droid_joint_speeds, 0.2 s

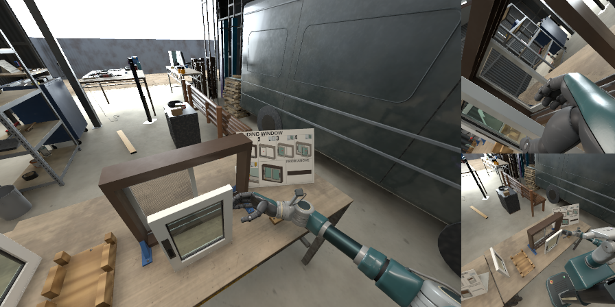R joints 16 55 -34 100 150 -46 -9, 455 -88 164, -34 94 0, 94 34 0, 60, tips 15 9 124, 21 84 125, 3 84 125, -12 85 122, -27 87 110. Torso joints 651. Base. Head -8 35. Camera 140 -17 629, 81 -11 -57, -14 -99 0

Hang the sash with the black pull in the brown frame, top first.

[0.00, -0.02, 0.01, -0.03, -0.02, -0.02, 0.00, 0.37, 0.000, 0.000, 0.000, 0.000, 0.000, 0.000, 0.000, 0.000, 0.000, 0.000, 0.000, 0.000, 0.000, 0.000, 0.000, 0.002, 0.000, 0.000, 0.00, 0.00, 0.00]
